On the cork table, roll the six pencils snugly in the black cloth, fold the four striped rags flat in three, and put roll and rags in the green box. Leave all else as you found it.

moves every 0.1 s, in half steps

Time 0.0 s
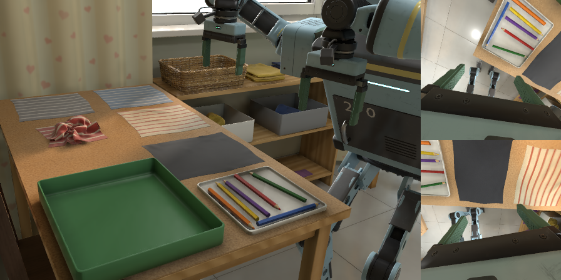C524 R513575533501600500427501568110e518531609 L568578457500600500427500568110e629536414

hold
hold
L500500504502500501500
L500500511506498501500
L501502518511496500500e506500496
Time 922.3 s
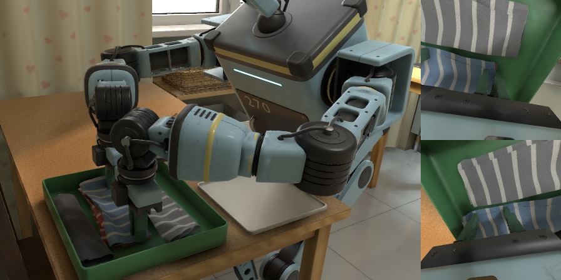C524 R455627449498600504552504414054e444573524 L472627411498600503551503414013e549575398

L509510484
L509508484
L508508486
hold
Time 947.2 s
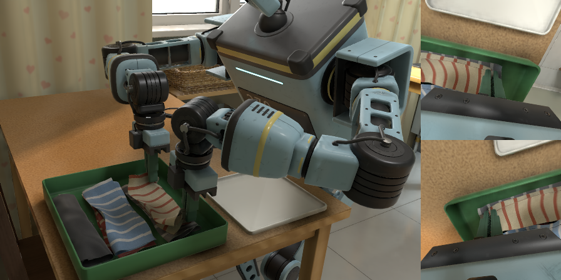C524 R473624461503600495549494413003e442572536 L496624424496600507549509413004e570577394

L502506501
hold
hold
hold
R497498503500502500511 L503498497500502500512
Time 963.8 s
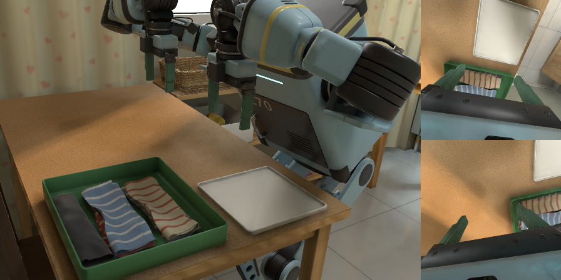C524 R472580506500600500552500414108e436545572 L514580452500600500552500414109e565543398

done
